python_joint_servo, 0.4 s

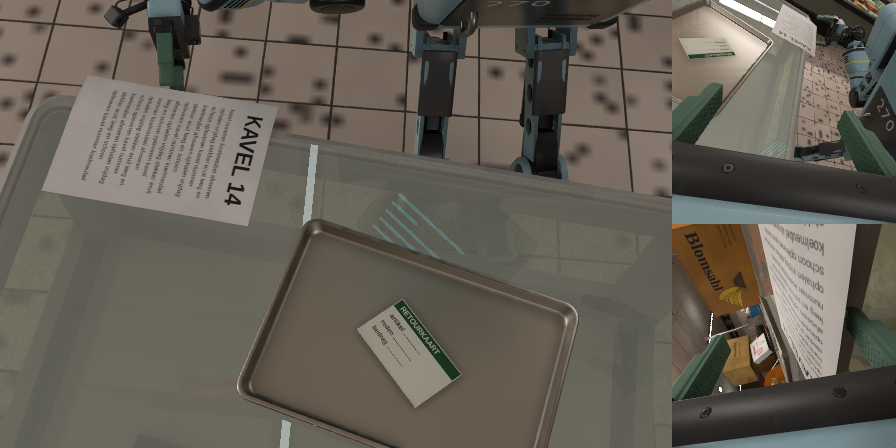R joints 2 3 89 123 -78 84 -146, 195 -553 887, 97 6 -26, -26 -1 -97, 110. L joints 99 41 -43 97 -51 78 -33, 487 102 1098, -22 -90 -38, -96 14 23, 110. Torso joints 364. Camera 942 -372 1949, -44 4 -90, 4 100 3
right.servo_j([0.033, 0.052, 1.554, 2.152, -1.357, 1.465, -2.541])
right.gripper.move(0.110)
left.servo_j([1.720, 0.715, -0.758, 1.693, -0.886, 1.369, -0.578])
left.gripper.move(0.110)
torso.move(0.364)

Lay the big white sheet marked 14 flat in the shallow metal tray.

right.gripper.move(0.047)
